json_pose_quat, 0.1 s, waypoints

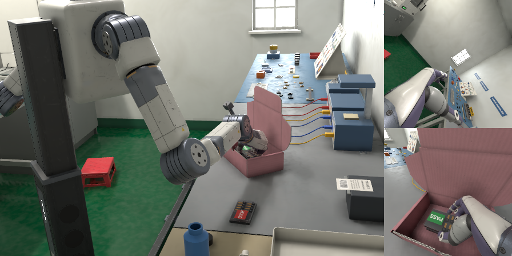R 518 -144 39, 11 55 -83, 98 -20 0, 34, tips 16 13 124, 14 78 125, 7 45 62, -10 43 56, -22 41 51. L 310 499 369, 95 -31 1, -31 -95 8, 96, tips 15 12 123, 21 -106 124, 4 -106 125, -13 -107 122, -28 -104 102. Base. Camera -353 -1232 657, 48 81 -35, 85 -53 -6
{"right": {"position": [0.518, -0.144, 0.039], "rotation": [0.185, -0.742, -0.603, -0.228], "gripper": 0.034, "thumb": [0.016, 0.013, 0.124], "index": [0.014, 0.078, 0.125], "middle": [0.007, 0.045, 0.062], "ring": [-0.010, 0.043, 0.056], "little": [-0.022, 0.041, 0.051]}, "left": {"position": [0.310, 0.499, 0.369], "rotation": [0.141, 0.700, -0.081, 0.695], "gripper": 0.096, "thumb": [0.015, 0.012, 0.123], "index": [0.021, -0.106, 0.124], "middle": [0.004, -0.106, 0.125], "ring": [-0.013, -0.107, 0.122], "little": [-0.028, -0.104, 0.102]}, "base": [0.000, 0.000, 0.000]}

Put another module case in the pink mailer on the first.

{"right": {"position": [0.518, -0.144, 0.035], "rotation": [0.187, -0.741, -0.605, -0.225], "gripper": 0.019, "thumb": [0.018, 0.034, 0.121], "index": [0.017, 0.058, 0.122], "little": [-0.021, 0.041, 0.051]}, "left": {"position": [0.310, 0.500, 0.368]}, "base": [0.000, 0.000, 0.001]}
